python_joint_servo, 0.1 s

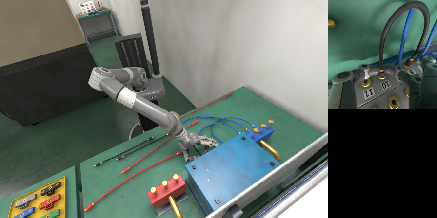R joints 29 57 64 105 -78 26 -38, 682 293 51, 38 50 -78, -27 86 43, 9, tips 0 -18 158, 30 104 172, 0 14 161, -30 105 171. Torso joints 682. Base. Camera 1047 119 811, -72 3 -70, 16 98 -12
arm.servo_j([0.512, 1.002, 1.121, 1.825, -1.367, 0.450, -0.668])
arm.gripper.move(0.009)
arm.move_thumb(0.000, -0.018, 0.158)
arm.move_index(0.030, 0.104, 0.172)
arm.move_middle(0.000, 0.014, 0.161)
arm.move_ring(-0.030, 0.105, 0.171)
torso.move(0.682)
base.move(0.000, 0.000, 0.000)

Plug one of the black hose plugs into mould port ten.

arm.servo_j([0.518, 1.076, 1.186, 1.749, -1.282, 0.585, -0.899])
arm.gripper.move(0.000)
arm.move_thumb(0.000, -0.008, 0.152)
arm.move_index(0.030, 0.097, 0.175)
arm.move_middle(0.000, -0.003, 0.151)
arm.move_ring(-0.030, 0.097, 0.175)
